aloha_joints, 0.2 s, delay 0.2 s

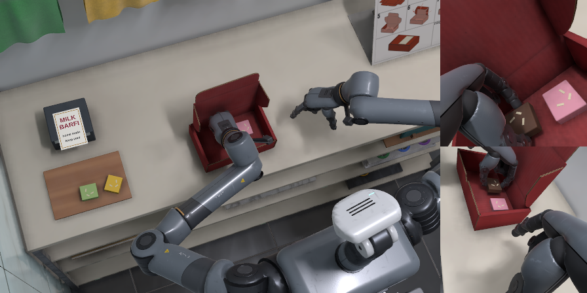R joints 61 96 -73 136 86 -41 17, 459 -202 112, -19 2 -98, 75 65 -13, 71, tips 17 -12 122, 29 106 123, 6 44 75, -13 40 67. L joints 41 41 -66 114 13 -79 77, 550 35 38, 8 1 -100, -100 5 -8, 25, tips 16 -15 124, 25 -68 125, 6 -45 65, -13 -42 58. Torso joints 670. Base. Camera -21 435 1779, 29 -20 -94, -42 -91 6
[0.720, 0.711, -1.148, 1.989, 0.228, -1.370, 1.341, 0.26, 0.016, -0.015, 0.124, 0.025, -0.068, 0.125, 0.006, -0.045, 0.065, -0.013, -0.042, 0.058, 1.058, 1.677, -1.276, 2.370, 1.508, -0.715, 0.301, 0.74, 0.017, -0.012, 0.122, 0.029, 0.106, 0.123, 0.006, 0.044, 0.075, -0.013, 0.040, 0.067, 0.670, 0.000, 0.000, 0.000]

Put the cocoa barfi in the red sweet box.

[0.700, 0.705, -1.172, 1.953, 0.192, -1.324, 1.358, 0.10, 0.017, -0.023, 0.123, 0.025, -0.061, 0.123, 0.006, -0.045, 0.065, -0.013, -0.041, 0.059, 1.059, 1.675, -1.275, 2.367, 1.512, -0.717, 0.299, 0.74, 0.016, -0.013, 0.122, 0.029, 0.105, 0.123, 0.006, 0.044, 0.074, -0.013, 0.040, 0.067, 0.670, 0.000, 0.000, 0.000]
